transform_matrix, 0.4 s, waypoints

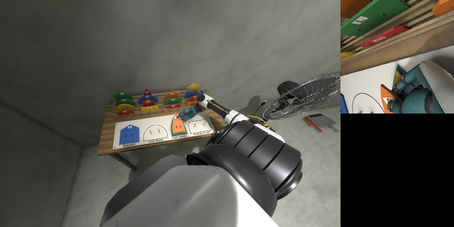R 368 -359 56, 15 97 -20, 47 -25 -85, 1, tips 17 39 125, 21 57 126, 5 53 125, -12 50 121, -28 51 109. Base. Head -37 55. Camera 49 -50 727, 46 -34 -82, -60 -80 0
matrix: 0.872 0.468 0.147 0.368 -0.029 -0.250 0.968 -0.359 0.489 -0.848 -0.204 0.056; gripper: 0.001; thumb: 0.017 0.039 0.125; index: 0.021 0.057 0.126; middle: 0.005 0.053 0.125; ring: -0.012 0.050 0.121; little: -0.028 0.051 0.109
base: 0.000 0.000 0.000
head: -0.645 0.953

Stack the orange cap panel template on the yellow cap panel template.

matrix: 0.871 0.469 0.147 0.368 -0.029 -0.250 0.968 -0.359 0.490 -0.847 -0.204 0.056; gripper: 0.020; thumb: 0.016 0.029 0.124; index: 0.021 0.065 0.126; middle: 0.004 0.064 0.125; ring: -0.012 0.063 0.121; little: -0.028 0.064 0.109
